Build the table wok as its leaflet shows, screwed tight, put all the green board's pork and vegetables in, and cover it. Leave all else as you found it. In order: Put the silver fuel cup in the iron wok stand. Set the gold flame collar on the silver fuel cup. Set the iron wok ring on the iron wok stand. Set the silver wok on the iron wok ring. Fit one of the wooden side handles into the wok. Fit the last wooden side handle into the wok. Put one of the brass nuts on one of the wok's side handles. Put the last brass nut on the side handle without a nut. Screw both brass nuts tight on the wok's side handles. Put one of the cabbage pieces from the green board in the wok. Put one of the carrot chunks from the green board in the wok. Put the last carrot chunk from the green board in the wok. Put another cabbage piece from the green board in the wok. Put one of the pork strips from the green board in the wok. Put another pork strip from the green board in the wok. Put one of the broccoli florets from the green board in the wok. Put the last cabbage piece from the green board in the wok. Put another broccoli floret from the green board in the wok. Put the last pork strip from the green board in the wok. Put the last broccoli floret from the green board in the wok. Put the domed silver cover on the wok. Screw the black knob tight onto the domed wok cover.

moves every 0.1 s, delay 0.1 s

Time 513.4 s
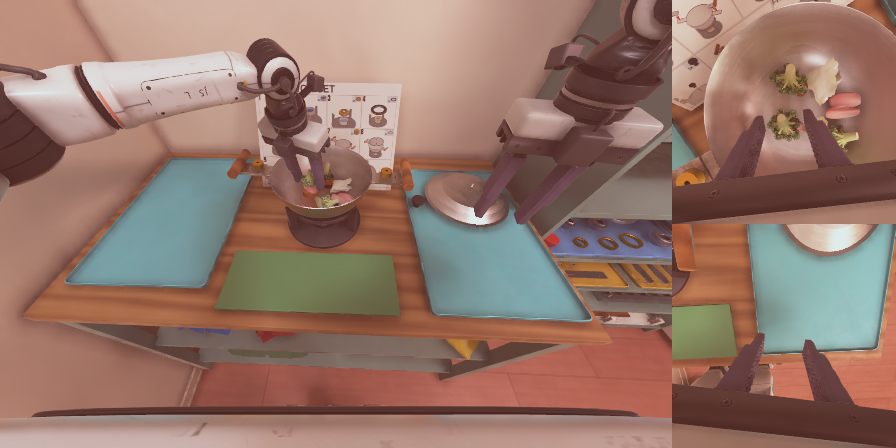C550 R571571315501600501597500476043e624527267 L483592360509597524589503455058e416526298 E500550

R551480538505506498500e501489496 L500499500
R552480539505506498500e498484499 L499493499
R552479539505506497500 L498483497
R552479539505506497500 L496469493e496482496
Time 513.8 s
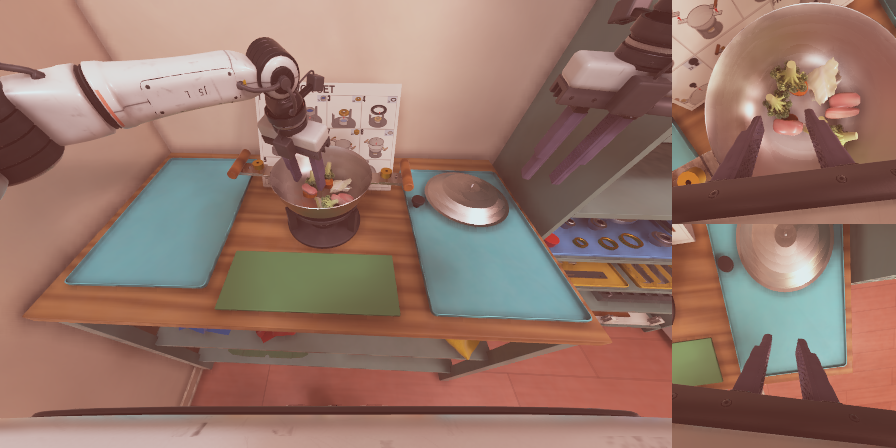C550 R592562331503600507595500467034e624523266 L483591360509597524589503455058e416525298 E500550

R552479539505506498500 L494457489e493475493
R551480538505506498500 L486457478497498501500
R547481535505506497500 L478465469494497501500
R535485527504505497500 L470481461492495502500
